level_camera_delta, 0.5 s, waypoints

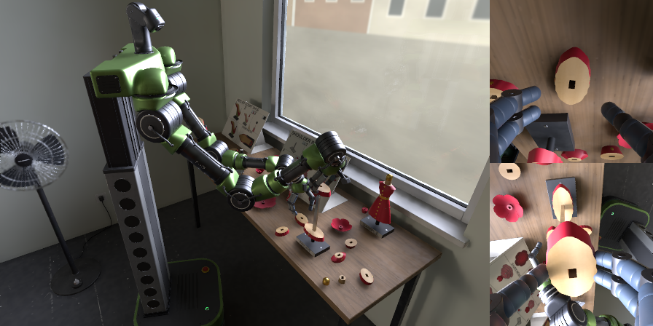R 272 620 918, -20 94 29, -86 -2 -52, 45, tips 0 -31 146, 12 31 146, -12 31 146. L 252 873 1097, 8 95 -31, 95 2 32, 64, tips 0 41 145, 12 -40 147, -12 -41 147. Base. Camera 1737, -1 49 87, 100 2 0

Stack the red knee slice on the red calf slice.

R504509520494499499486t500514496i500489498m500489498 L500500500500500500499t500500500i500499500m500500500 B500500500
